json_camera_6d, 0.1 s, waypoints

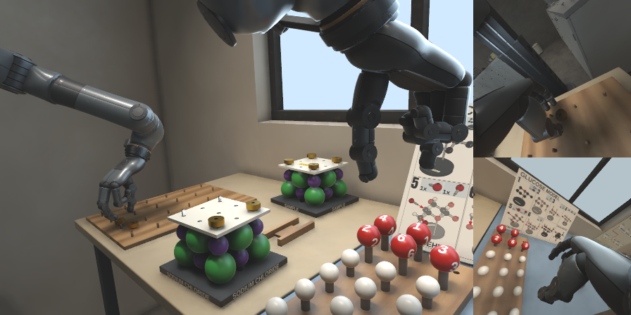R 168 4 340, 8 98 20, 97 -12 20, 40, tips 17 8 124, 27 84 125, 6 44 75, -13 40 67. L -291 134 850, 7 98 19, 59 -20 78, 38, tips 16 -20 123, 26 -74 124, 6 -74 124, -13 -40 67. Base. Camera 329, -8 -98 -20
{"right": {"position": [0.168, 0.004, 0.340], "rotation": [-0.223, -0.183, 0.958, 0.972, -0.120, 0.203], "gripper": 0.040, "thumb": [0.017, 0.008, 0.124], "index": [0.027, 0.084, 0.125], "middle": [0.006, 0.044, 0.075], "ring": [-0.013, 0.040, 0.067]}, "left": {"position": [-0.291, 0.134, 0.850], "rotation": [-0.805, -0.056, 0.591, 0.589, -0.201, 0.783], "gripper": 0.038, "thumb": [0.016, -0.020, 0.123], "index": [0.026, -0.074, 0.124], "middle": [0.006, -0.074, 0.124], "ring": [-0.013, -0.040, 0.067]}, "base": [0.000, 0.000, 0.000]}

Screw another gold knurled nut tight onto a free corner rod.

{"right": {"position": [0.168, 0.004, 0.340], "rotation": [-0.224, -0.189, 0.956, 0.971, -0.122, 0.204], "gripper": 0.039, "thumb": [0.017, 0.008, 0.124], "index": [0.027, 0.084, 0.125], "middle": [0.006, 0.044, 0.075], "ring": [-0.013, 0.041, 0.067]}, "left": {"position": [-0.294, 0.135, 0.852], "rotation": [-0.805, -0.056, 0.591, 0.589, -0.200, 0.783], "gripper": 0.038, "thumb": [0.016, -0.020, 0.123], "index": [0.026, -0.074, 0.124], "middle": [0.006, -0.074, 0.124], "ring": [-0.013, -0.040, 0.067]}, "base": [0.000, 0.000, 0.000]}
